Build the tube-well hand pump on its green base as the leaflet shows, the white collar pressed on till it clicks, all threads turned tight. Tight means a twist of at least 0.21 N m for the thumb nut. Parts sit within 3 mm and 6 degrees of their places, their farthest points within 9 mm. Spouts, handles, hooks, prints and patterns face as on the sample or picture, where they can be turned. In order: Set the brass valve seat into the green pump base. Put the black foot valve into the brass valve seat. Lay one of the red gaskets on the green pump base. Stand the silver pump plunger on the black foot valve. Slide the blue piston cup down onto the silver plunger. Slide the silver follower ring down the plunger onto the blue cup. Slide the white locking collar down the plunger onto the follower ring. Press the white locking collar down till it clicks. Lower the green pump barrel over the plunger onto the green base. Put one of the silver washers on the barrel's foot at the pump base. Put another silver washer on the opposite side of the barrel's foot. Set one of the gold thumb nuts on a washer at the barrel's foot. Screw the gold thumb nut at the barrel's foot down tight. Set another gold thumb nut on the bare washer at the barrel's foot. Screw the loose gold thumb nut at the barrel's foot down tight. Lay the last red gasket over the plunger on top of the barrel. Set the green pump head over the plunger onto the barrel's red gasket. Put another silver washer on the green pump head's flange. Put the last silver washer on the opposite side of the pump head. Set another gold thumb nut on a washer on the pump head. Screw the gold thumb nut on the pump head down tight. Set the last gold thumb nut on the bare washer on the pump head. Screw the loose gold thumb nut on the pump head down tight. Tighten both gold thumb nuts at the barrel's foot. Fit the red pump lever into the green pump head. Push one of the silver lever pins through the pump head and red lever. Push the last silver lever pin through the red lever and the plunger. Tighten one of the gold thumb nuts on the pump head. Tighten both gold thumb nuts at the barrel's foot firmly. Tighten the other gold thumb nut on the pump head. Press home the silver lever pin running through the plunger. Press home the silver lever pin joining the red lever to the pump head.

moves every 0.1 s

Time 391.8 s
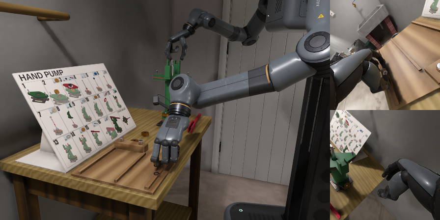C515 R510513551501599484400501500039t517519623i526574625m506574625r487540566e612485603 L501578402500600501534499594010t517472607i526435609m506456575r487460567e590501394

Lt500498500i500502500
Lt500495500i500505500
hold
Li500504500
Li500504500
Li500504500
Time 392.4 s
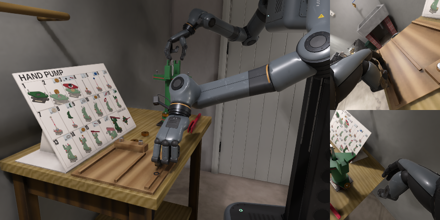C515 R510513551501599484400501500039t517519623i526574625m506574625r487540566e612485603 L501578402500600501533499594003t518468607i525441608m506456575r487460567e590501394

Lt500498500i500504500
Lt500501500i500500501
Lt500498499i500502499m500500498r500500499
Lt501496498i500504497m500500497r500500497
Lt501494498i500506497
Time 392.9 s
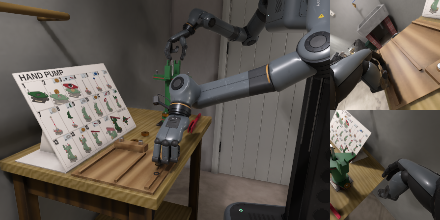C515 R510513551501599484400501500039t517519623i526574625m506574625r487540566e612485603 L501578402500600501533499594002t517468607i525443609m506456574r487460566e590501394

Lm500500497r500500497
Lm500500497r500500497
Lm500500497r500500497
Lm500500497r500500497
L500499500
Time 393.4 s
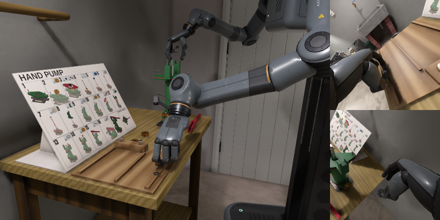C515 R510513551501599484400501500039t517519623i526574625m506574625r487540566e612485603 L501578402500600501533499594002t517468607i525443609m506456569r487460561e590501394

L499491502500501500500m500500497r500500497
L497480506500503500500
L494467515499506501500m500500497r500499498
L492459524499510503500e497493491
L490456530498511503500e494493493
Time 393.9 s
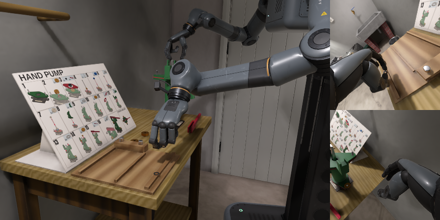C515 R510513551501599484400501500039t517519623i526574625m506574625r487540566e611485603 L499568406499600501540500592002t517468608i525443609m506456566r487459558e590500391

L491457532498511503500m500499498r500499499e491495497
L491459535498511503500e489497501
L490460536498510503500e486498503
L491461537499510502500
L492462538499510502500
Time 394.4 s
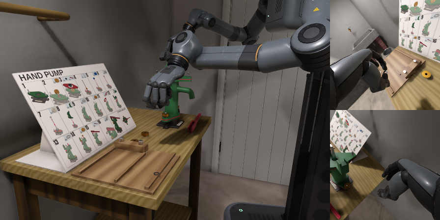C515 R510513551501599484400501500039t517519623i526574625m506574625r487540566e611485603 L493543427493600498559506581002t517468608i525443609m506455563r487458557e583498392

L492463540499510503500
L492464541498510503500
L492465542498509503500e474497515
L492467543499509502500
L493470544499509502500
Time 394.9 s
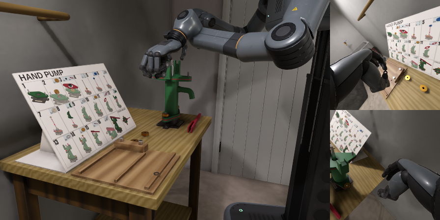C515 R510513551501599484400501500039t517519623i526574625m506574625r487540566e611485603 L489524449487599496572512569002t517468608i525443609m506455563r487458557e571497400

L494471546499509503500
L495474548499509503500
L495477549499508502500e474494529
L497482552498508502500e474493531
L498488553499508503500e479494533
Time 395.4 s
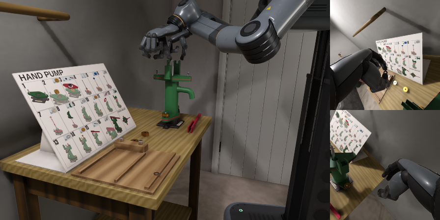C515 R510513551501599484400501500039t517519623i526574625m506574625r487540566e611485603 L486511475482598496581517556002t517468608i525443609m506455563r487458557e557495415

L500497553499507503500e485496534
L503506553499507502500e489497533
L506518549499507502500
L507525542499507502500
L506525528500505502500
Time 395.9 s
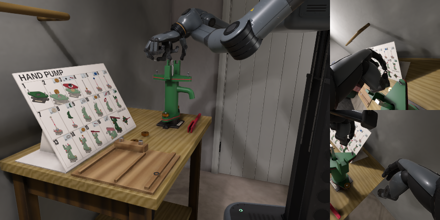C515 R510513551501599484400501500039t517519623i526574625m506574625r487540566e611485603 L488516502477597496587522545002t517468608i525443609m506455563r487458557e553494432

L504520514
L502515505
L501509501500501500500
L500504500
hold
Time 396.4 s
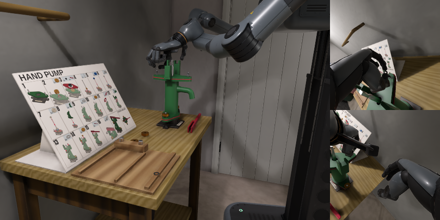C515 R510513551501599484400501500039t517519623i526574625m506574625r487540566e611485603 L489523506476597496588523542002t517468608i525443609m506455563r487458557e554496434

hold
hold
hold
L501502500
L501503500
L501504500
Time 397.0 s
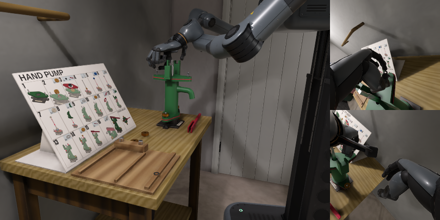C515 R510513551501599484400501500039t517519623i526574625m506574625r487540566e611485603 L489524506476597497588523542002t517468608i525443609m506455563r487458557e555496434

hold
L500502500
hold
L500501500
hold
L499501499
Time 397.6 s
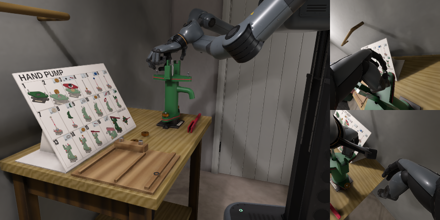C515 R510513551501599484400501500039t517519623i526574625m506574625r487540566e611485603 L489525506476597496588523542002t517468608i525443609m506455563r487458557e555496434

hold
L499500499
L499500499
L498500499
hold
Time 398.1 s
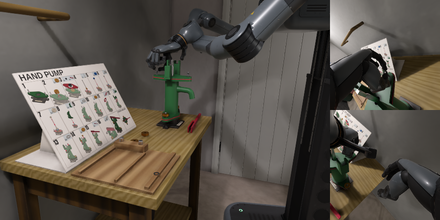C515 R510513551501599484400501500039t517519623i526574625m506574625r487540566e611485603 L489525505476597496588523542003t517468608i525444609m506455563r487458557e555496434

L499501499501500499500
L499501499501500498500t501493496i500504498r500499499
L499502500501500497500
L500502500502500497500
hold
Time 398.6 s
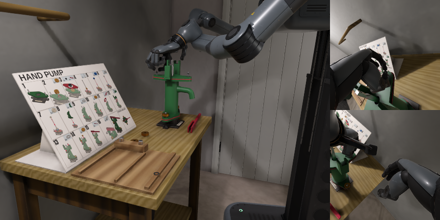C515 R510513551501599484400501500039t517519623i526574625m506574625r487540566e611485603 L489526505480598498588519543002t517468607i525443609m506455563r486457556e555496434

L500500500500500499500
hold
hold
L499503499502500496500e498498498
L499505499504501491500
